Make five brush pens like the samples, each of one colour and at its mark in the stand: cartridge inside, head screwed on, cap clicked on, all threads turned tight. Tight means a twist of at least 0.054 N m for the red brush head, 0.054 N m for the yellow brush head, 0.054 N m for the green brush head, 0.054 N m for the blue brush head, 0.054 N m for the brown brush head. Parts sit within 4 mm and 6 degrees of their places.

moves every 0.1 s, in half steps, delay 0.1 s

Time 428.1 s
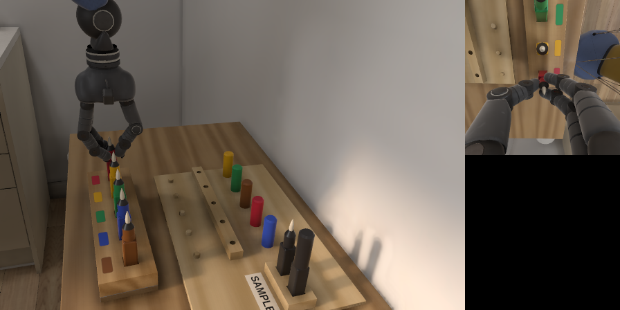C528 R440605438500600500402500481001t500484677i515512677m485504675e446459346

R498500500500596500500
R496498500500596500500e517528487
R496498502500596500500
R496500502500596500500t500503498i500490496m500504501e515528491
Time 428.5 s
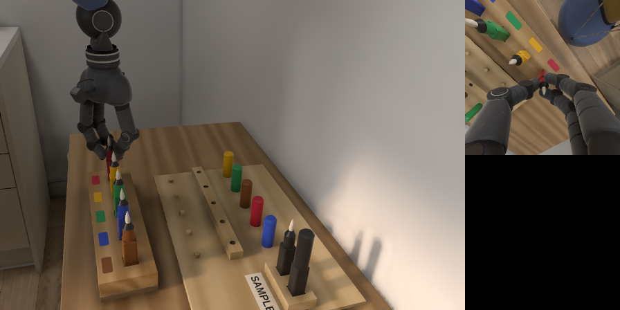C528 R440605438500600500419500559001t500484677i515512677m485504675e450467342

R498500502500596502500t500504498i500487495m500505502
R498498502500596500500t500506497i500486494m500506502e513526489
R498500502500596500500t500510496i500486494m500505502
R496498502500596500500t500513495i500485493e513526491
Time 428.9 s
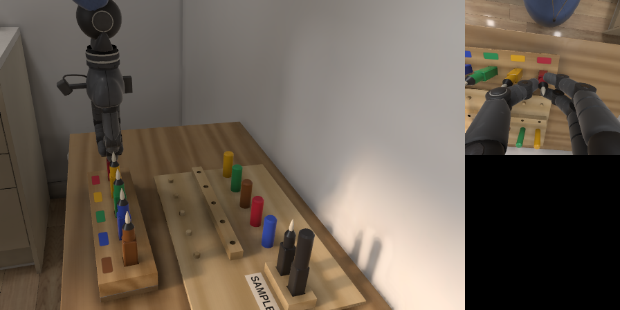C528 R440605438500600500480500598004t500483677i515509676m485509676e453472340

R496498502500596500500t500516494i500485493m500500501
R496500502500596500500e512526493
R498500502500586500500
R498500502500572500500t500502500i500494498m500491497
